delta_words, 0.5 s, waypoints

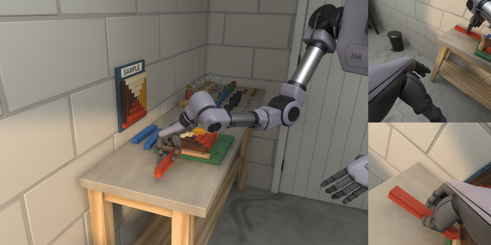R -43 484 933, -2 100 0, -95 -2 32, 17, tips 15 29 124, 22 61 125, 5 61 125, -11 40 58, -27 38 53. L 466 457 771, -13 75 65, 82 -28 49, 96, tips 15 12 123, 26 -105 124, 5 -106 125, -16 -106 122, -40 -102 103. Base. Camera 1387, 1 36 93, 100 -2 0

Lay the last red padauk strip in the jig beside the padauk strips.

R right 84 up 35 away 80 tipaway 4 cw 1 tipleft 11 close 14t501513496i499493497m500494498r500501499l500502497 L right 1
